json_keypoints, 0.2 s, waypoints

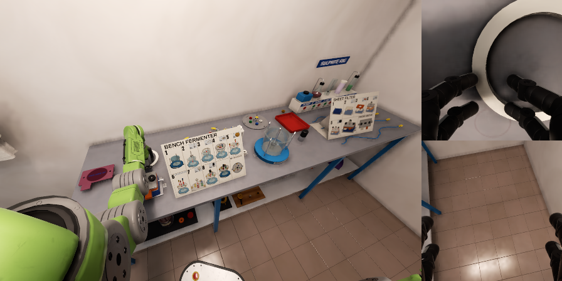R 307 -686 1112, 20 -54 -82, -94 -34 0, 126, tips 18 -74 147, 18 74 147, -18 74 147, -18 -74 147. L 559 506 847, 0 1 -100, 94 33 1, 32, tips 18 24 147, 18 -24 148, -18 -23 146, -18 24 147. Base. Camera 113 17 1583, 69 15 -70, 21 -98 0
{"right": {"points": [283.7, -622.2, 1210.3, 375.8, -661.5, 1111.8, 238.5, -711.4, 1111.7], "thumb": [18.4, -73.9, 146.7], "index": [18.4, 73.7, 146.7], "middle": [-18.4, 73.7, 146.7], "ring": [-18.4, -73.7, 146.7]}, "left": {"points": [558.9, 504.7, 967.4, 583.4, 514.6, 847.6, 534.7, 497.6, 847.3], "thumb": [18.4, 23.9, 146.9], "index": [18.4, -23.6, 148.0], "middle": [-18.4, -23.1, 146.1], "ring": [-18.4, 23.5, 146.8]}, "base": [0.0, 0.0, 0.000]}

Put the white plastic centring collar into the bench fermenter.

{"right": {"points": [283.9, -622.1, 1210.4, 376.0, -661.4, 1111.8, 238.7, -711.3, 1111.6], "index": [18.4, 73.6, 146.7], "middle": [-18.4, 73.6, 146.7], "ring": [-18.4, -73.6, 146.7]}, "left": {"points": [555.2, 508.7, 981.7, 580.6, 518.3, 861.8, 530.7, 501.0, 861.5], "index": [18.4, -24.8, 148.2], "middle": [-18.4, -23.4, 146.1], "ring": [-18.4, 23.3, 146.8]}, "base": [0.0, -0.3, 0.000]}
